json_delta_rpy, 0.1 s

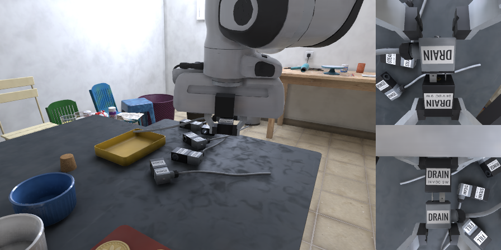R 562 42 105, -23 39 -89, 86 50 0, 27. L 517 120 103, 4 -7 -100, -87 -49 0, 30. Camera 276 493 269, 63 -70 -34, -74 -67 1

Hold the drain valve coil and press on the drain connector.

{"right": {"position": {"x": -0.4, "y": 1.3, "z": 0.0}, "grip": 0.20}, "left": {"position": {"x": 0.5, "y": -1.6, "z": -0.5}, "grip": 0.24}}
